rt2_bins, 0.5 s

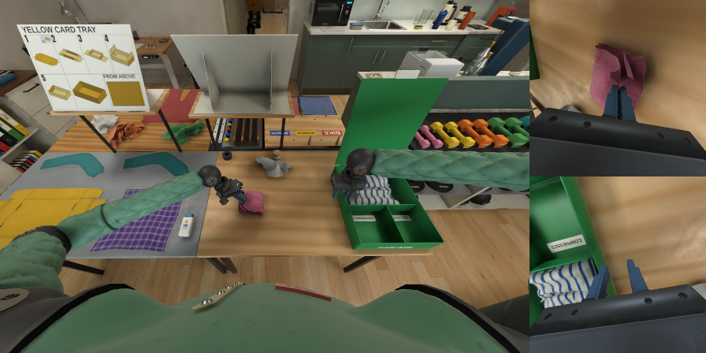R 524 -312 133, 0 0 -100, 0 100 0, 33. L 557 100 46, 0 -55 -83, 0 83 -55, 3. Base. Head 0 52. Camera 136 -1 764, 61 0 -79, 0 -100 0

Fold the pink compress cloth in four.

0 128 128 128 128 128 128 179 128 135 124 114 128 128 244 128 128 128 128 128
